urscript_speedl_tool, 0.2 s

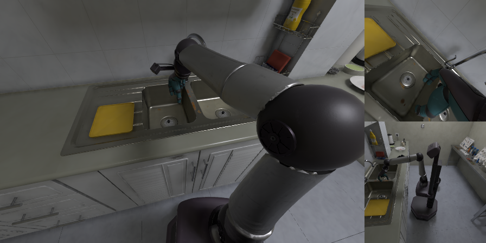R -28 387 501, 5 99 -12, -36 13 92, 63, tips 15 8 124, 24 86 125, 6 86 125, -10 40 66, -22 39 60. Base. Head 2 48. Camera 1334, 0 74 67, 100 0 0

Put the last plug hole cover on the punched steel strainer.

speedl(in_tool([0.001, -0.001, -0.002, 0.02, 0.02, 0.00]), a=5)
rq_move(90)
set_thumb([0.000, 0.000, 0.000])
set_index([0.000, 0.000, 0.000])
set_middle([0.000, 0.000, 0.000])
set_ring([0.000, 0.000, 0.000])
set_little([0.000, 0.000, 0.000])
set_base([0.000, 0.000, 0.00])
set_head([0.00, 0.00])
